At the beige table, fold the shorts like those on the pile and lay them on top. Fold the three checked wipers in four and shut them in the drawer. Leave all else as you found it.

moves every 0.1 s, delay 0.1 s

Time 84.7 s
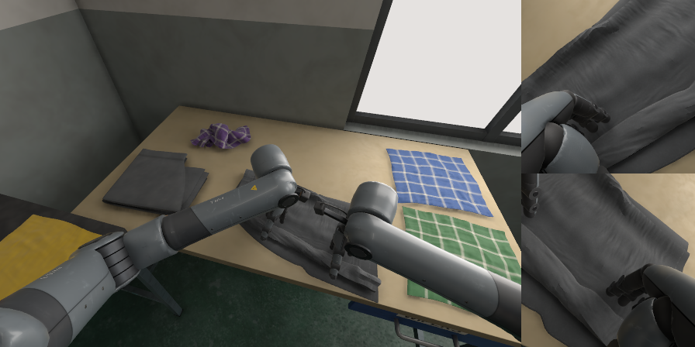C546 R544638316478586455538550578096t516487622i529606623m506607625r482607622e612588251 L506638339478586455462450422096t516513622i529394623m506393624r482393621e429598292 E505545

R500507498 L500507498
hold
R500502497 L500502497
R499501495 L498501495
R498501493 L497501493
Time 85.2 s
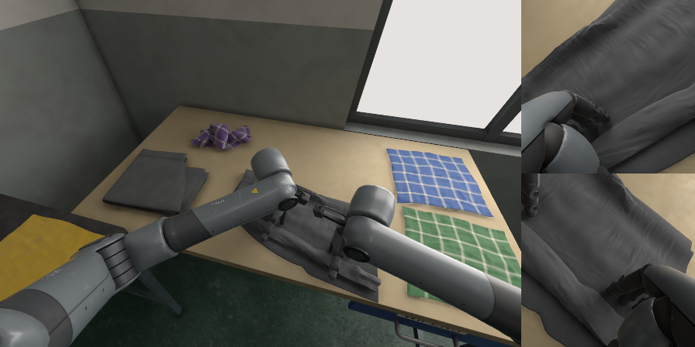C546 R544640316478587455538550578096t516487622i529606623m506607625r482607622e611588250 L506640339478587455462450422096t516513622i529394623m506393624r482393621e430599292 E505545

R497501492 L497500492
R497501491 L496500490
R496501489 L496501489
R495501487 L495501488
R495501486 L495501486e496499500
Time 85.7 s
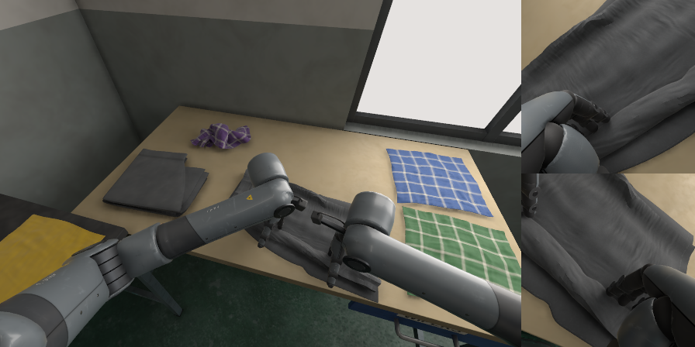C546 R542640311478587455538550578096t516487622i529606623m506608625r482607622e612589249 L504640335478587455462450422096t516513622i529394623m506393624r482393621e427600290 E505545

R495501486 L494500486
R497501491m500499500 L496500491
R499501496
hold
hold
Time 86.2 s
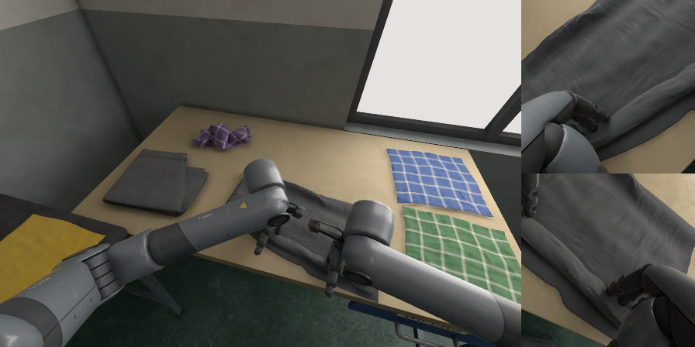C546 R541640307478587455538550578096t516487622i529606623m506607625r482607622e612589247 L502640331478587455462450422096t516513622i529394623m506393624r482393621e424601288 E505545

R500500495499499501500 L499500495
R500500491498498501500 L497500491499500500500
R500500490497497501500 L496500489
R500500490497497501500 L496500490499500501500
R500500490497497501500 L497501490
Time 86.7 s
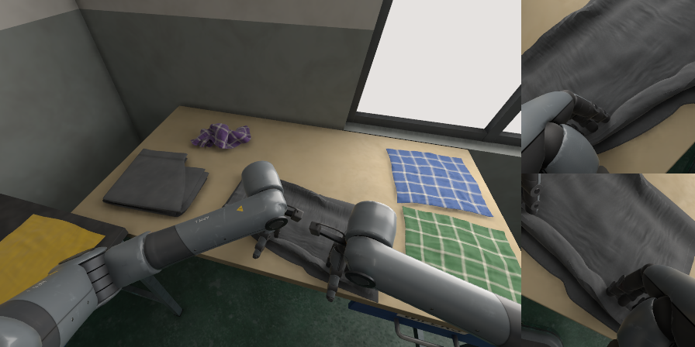C546 R540640305479585451534553577096t516487622i529606623m506607625r482607622e613589246 L501639328478586454462449423096t516513622i529394623m506393624r482393621e422601287 E505545

R500500490497497501500 L497501489499500501500
R499500490498497501500 L497500489499500501500
R499500489498497501500 L497500490
R500500489497497501500 L496500490498500500500
R500500490497497501500 L496500489
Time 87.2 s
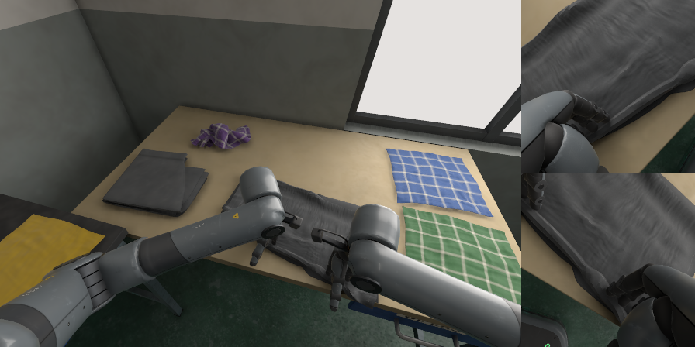C546 R540639299480582446529557577096t516487622i529606623m506607625r482607622e614588244 L499639323477585453463448423096t516513622i529394623m506393624r482393621e421602285 E505545

R499500490497497501500 L496500489499500501500
R499500490497498501500 L497501490499500501500
R500500490497498501500 L497501490499500501500
R500500490497497501500 L497500490499500501500
R500500491498497501500e499498507 L497500489499500501500
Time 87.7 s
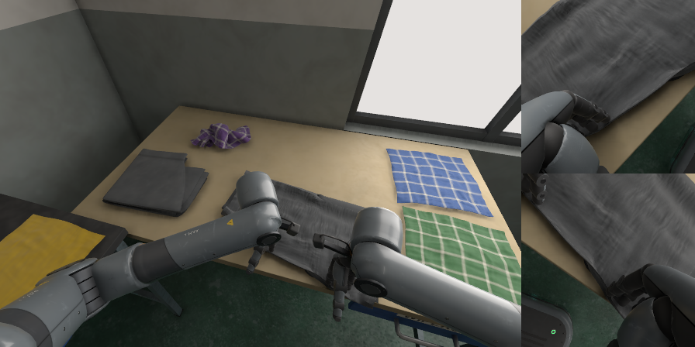C546 R540638294481578441524562575096t516487622i529606623m506607625r482607622e614587243 L497639318476584451463445425096t516513622i529394623m506393624r482393621e419603282 E505545

R500500491498497501500 L497500490
R500500494 L498501494499500500500
R500501497
hold
hold
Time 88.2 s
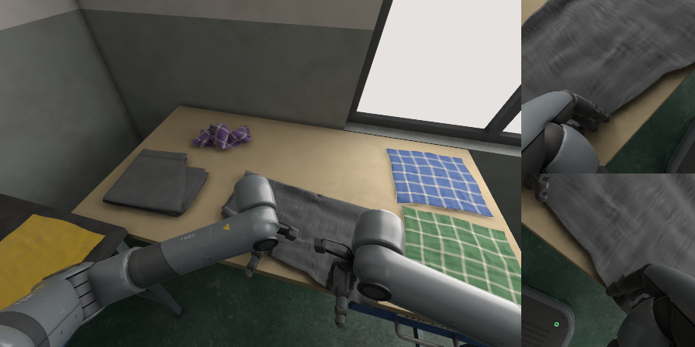C546 R539638292482577438521564574096t516487622i529606623m506607625r482607622e615586243 L496639315476583450464444425096t516513622i529394623m506393624r482393621e417604281 E505545

L500500498
R500497498e496498508 L500496498e504493505
R500490499e496491508 L500490499e504486505
R501483499e496484507 L500483499e504479505
R501477498e497481507 L500477498e504476505
R501474498e497480508 L500473498e505476506
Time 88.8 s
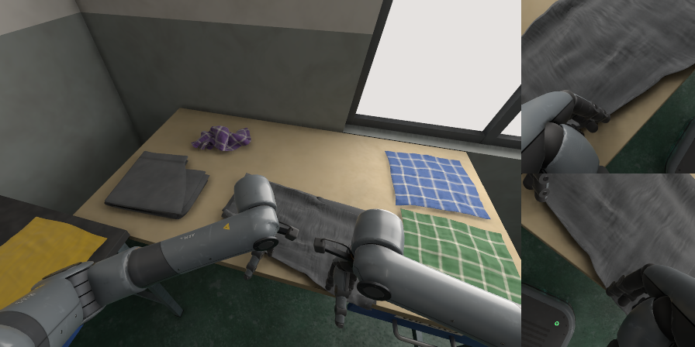C546 R539638292482577438521564574096t516487622i529606623m506607625r482607622e615586243 L496639315476583450464444426096t516513622i529394623m506393624r482393621e417604281 E505545

R500477499e497481509 L500476499e505477506
R500481499e496482508 L500481499e504478505
R500481498e496483508 L500481499e504478505
R501481498e496483508 L500481499e504478505
R501482498e496483508 L500481499e504478504
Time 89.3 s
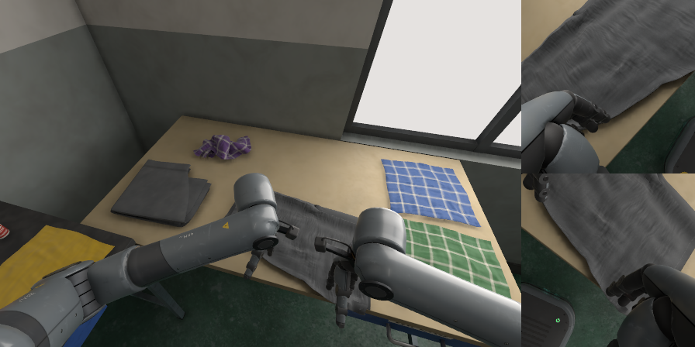C546 R539636292482577438521564574096t516487622i529606623m506607625r482607622e615585243 L496637315476583450464444426096t516513622i529394623m506393624r482393621e417604281 E505545

R501481499e496483508 L499481498e504478504
R500482499e496483508 L500482498e504478504
R500487499e495484507 L500487499e504478504
R500494498e495491507 L500494499e504486504
hold
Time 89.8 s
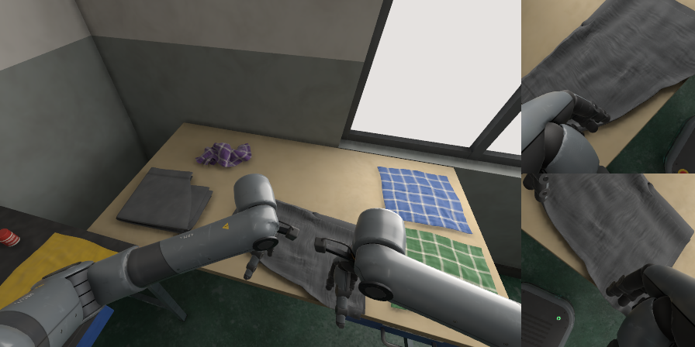C546 R539637292482577438521564574096t516487622i529606623m506607625r482607622e615586242 L496638315476583450464444426096t516513622i529394623m506393624r482393621e417604281 E505545

hold
hold
hold
R513501504503496500500t500502501i500498501m500499500r500498500 L489499507503499499500t501499501i500502501m500502501r500501500
R525501510507493500500t501504501r500496500 L478499515506498498500t501497501i499506502r500504500
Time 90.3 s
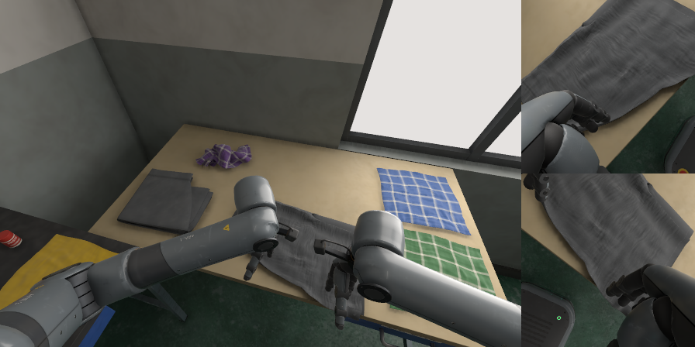C546 R539638291482577438521564574096t516487622i529606623m506607625r482607622e615586242 L496639315476583450464444426096t516513622i529394623m506393624r482393621e417604280 E505545

R531500512509492500500t500513503i500493502m500496500 L472499518507497498500t500491503i499508503m500504501
R530500511509492500500t500504501i500497501m500496500r500497499 L472499518507497498500t500496501i500502500m500504499r500503499
R531501511509492500500i500497501m500496500r500497499 L473499519507497498500i500500499m500504499r500502499
R531501512509491500500t500500501i500498500m500501500r500496500 L473499519507497498500t500498501i500499500m500499500r500504500
R531501512509491499500t500499500i500499500m500499500r500498500 L473500519506498498500t500488503i500506502m500501501
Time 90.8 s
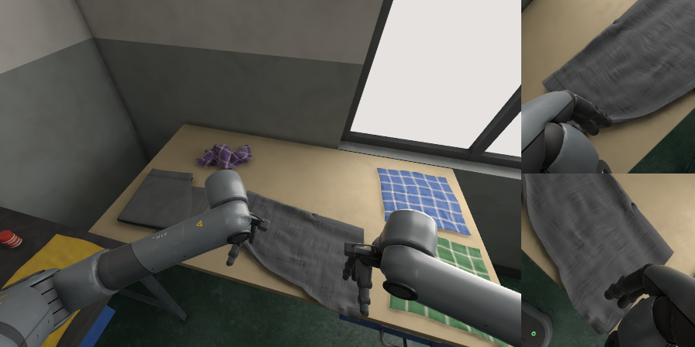C546 R554638298490585448509553585091t517494624i529601625m506602625r483601621e622575234 L483638325482589459465455418091t517507623i528400625m506399624r483398621e406601276 E505545

R530500511509492499500t500501500r500496500 L473500519506498498500t500498500i500504500m500505500r500504500
R531500511509492500500t500509502i500496501m500495500 L473500518507497498500t500500499i500502499m500504500
R531501511509492500500t500502500i500496500r500496500 L473499518507497498500t500502498i500499498m500504499r500504500
R532501510509492500500t500502499m500495500 L473499518507497498500t500499499i500502499m500504500
R532501510510492500500t500498499i500499499m500495500r500496500 L474499519507497497500t500496500i500503500m500503500r500504500
